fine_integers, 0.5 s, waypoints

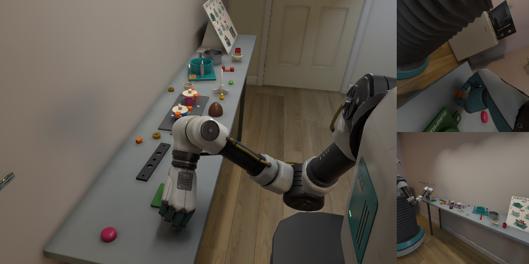R 390 -177 816, 30 11 -95, -34 94 0, 3, tips 15 35 124, 16 60 125, 7 44 69, -10 40 61, -21 40 55. Base. Camera 221 299 1403, 19 -82 -55, -97 -23 0
38973,-17722,81636,-4887,27814,801,252,1491,3458,12433,1552,6016,12529,663,4404,6909,-967,4025,6067,-2077,3984,5500,0,0,0

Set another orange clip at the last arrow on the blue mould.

39491,-18558,84096,-4916,27859,802,0,1653,4945,11937,1740,4701,12053,671,4416,6375,-1012,4158,5651,-2105,4018,5212,-27,-42,-1
